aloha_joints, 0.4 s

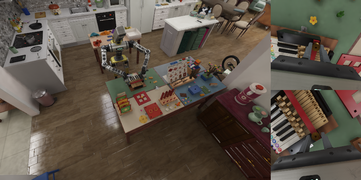R joints 76 16 -91 67 89 -59 -26, 547 -3 88, 11 36 -93, 96 -28 0, 37. L joints 83 36 -100 73 88 -75 131, 533 229 86, 0 1 -100, 100 6 0, 25. Torso joints 454. Base. Camera 1614 -348 1407, -55 23 -80, 36 93 3
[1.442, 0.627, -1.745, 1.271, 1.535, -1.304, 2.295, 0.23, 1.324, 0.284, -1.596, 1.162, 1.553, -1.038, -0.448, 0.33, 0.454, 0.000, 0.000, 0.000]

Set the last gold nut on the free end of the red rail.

[1.442, 0.627, -1.746, 1.275, 1.535, -1.305, 2.298, 0.00, 1.337, 0.241, -1.607, 1.115, 1.543, -1.093, -0.694, 0.33, 0.454, 0.000, 0.000, 0.000]
